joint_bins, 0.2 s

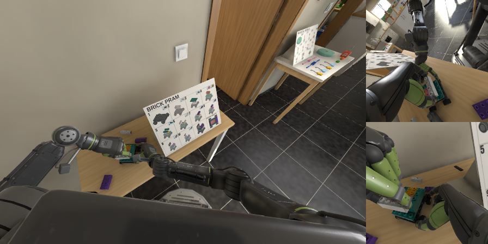R joints 29 -4 -86 80 -13 -43 113, 316 279 793, -9 72 -68, 99 13 0, 50, tips 17 3 125, 16 93 126, 7 44 67, -10 41 60, -22 41 54. L joints -29 53 20 122 88 -78 -70, 270 315 874, 8 1 -100, -14 99 0, 39, tips 16 -10 125, 14 -83 125, 6 -45 62, -10 -43 56, -22 -42 51. Torso joints 465. Base. Camera 93 10 1425, 59 7 -81, 11 -99 0

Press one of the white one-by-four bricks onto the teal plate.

128 128 128 128 128 128 128 95 128 128 128 128 128 128 128 128 128 128 128 128 128 128 128 128 128 128 129 128 128 128 64 128 128 128 128 128 128 128 128 128 128 128 128 128 128 128 128 128 128 128
